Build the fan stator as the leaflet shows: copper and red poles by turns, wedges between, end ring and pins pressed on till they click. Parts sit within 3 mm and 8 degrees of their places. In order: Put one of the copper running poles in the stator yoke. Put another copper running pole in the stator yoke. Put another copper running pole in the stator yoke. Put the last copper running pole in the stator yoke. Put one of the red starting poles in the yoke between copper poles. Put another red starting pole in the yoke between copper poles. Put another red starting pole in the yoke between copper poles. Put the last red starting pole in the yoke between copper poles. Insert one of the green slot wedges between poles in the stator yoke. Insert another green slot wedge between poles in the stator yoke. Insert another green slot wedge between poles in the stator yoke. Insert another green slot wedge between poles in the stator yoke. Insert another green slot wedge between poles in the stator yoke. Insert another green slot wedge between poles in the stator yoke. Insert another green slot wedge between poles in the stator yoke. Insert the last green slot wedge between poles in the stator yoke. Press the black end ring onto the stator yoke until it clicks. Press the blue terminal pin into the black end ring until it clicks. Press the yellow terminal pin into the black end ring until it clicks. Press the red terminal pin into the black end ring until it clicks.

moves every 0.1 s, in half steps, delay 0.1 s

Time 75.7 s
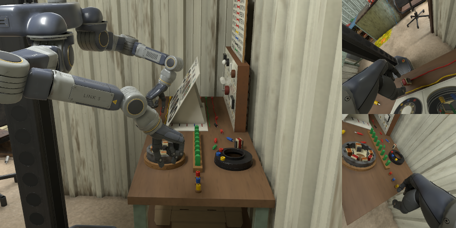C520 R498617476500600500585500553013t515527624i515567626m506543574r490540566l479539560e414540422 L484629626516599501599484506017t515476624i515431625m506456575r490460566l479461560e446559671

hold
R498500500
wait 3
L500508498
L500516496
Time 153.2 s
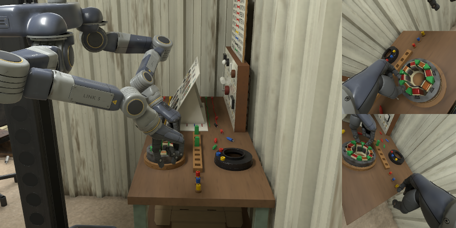C520 R498618476500600500585500553013t515527624i515567626m506543574r490540566l479539560e414540422 L499629546503600499409503542012t515472624i515434625m507456570r490459562l478461556e488558633

Lt500499500i500501500
Lm500500502r500500502l501500502
Lt500499500r500500502
L500490502l500500502
L500474504m500500501r500501501l500500501e502480502
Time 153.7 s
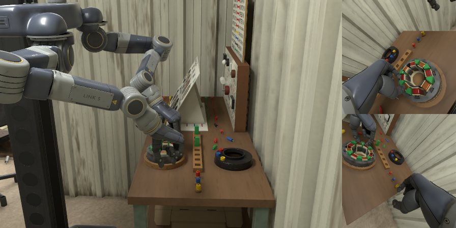C520 R498618476500600500585500553013t515527624i515567626m506543574r490540566l479539560e414540422 L499629546503600499409503542011t515471624i515435626m507456573r490459565l479461559e488557633

L509470519500496500500r500501501e497472516
L525478543500488500500m500501501e486476537
L544488570500482502500e473474558
L560496593500476502500e462472570
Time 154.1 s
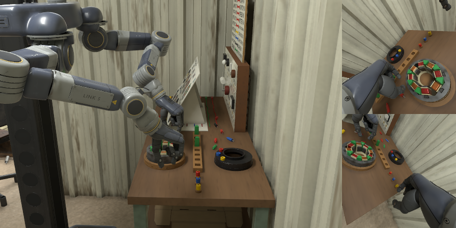C520 R497618475500600500585500553013t515527624i515567626m506543574r490540566l479539560e414540422 L504624554502600499406502535010t515471624i515435626m507456574r490460566l479461560e485552640

L568500608500472502500e452474575
L571500612500472502500e450476567
L566498606500474502500e455476553
L562498597500474502500e464478538
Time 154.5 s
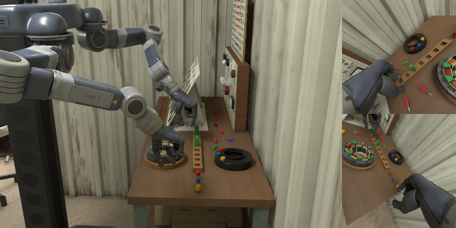C520 R498618476500600500585500553013t515527624i515567626m506543574r490540566l479539560e414540422 L518624575501600500402501518010t515471624i515435625m507457574r490460566l479461560e477548652

L546502573500480500500e475490523
L525508543500490500500e488500509
L509508517500496500500
L502502506
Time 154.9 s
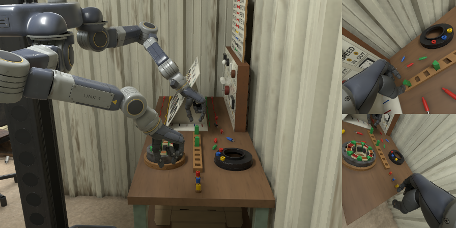C520 R498618476500600500585500553013t515527624i515567626m506543574r490540566l479539560e414540422 L526625588500600500400500505010t515471624i515435625m507457574r490460566l479461560e471545658

hold
hold
hold
L498500500
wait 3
L498506500t500502500i500497500
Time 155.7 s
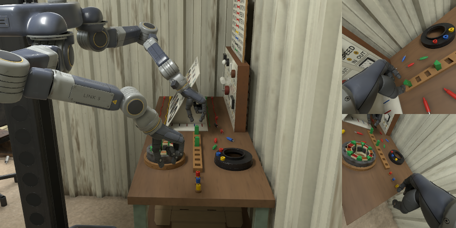C520 R498618476500600500585500553013t515527624i515567626m506543574r490540566l479539560e414540422 L526626589500600500400500505010t515471624i515435625m507457574r490460566l479461560e471545658

L498516498502500500500
L498522498t500502500i500498500
L500524500
L500522500
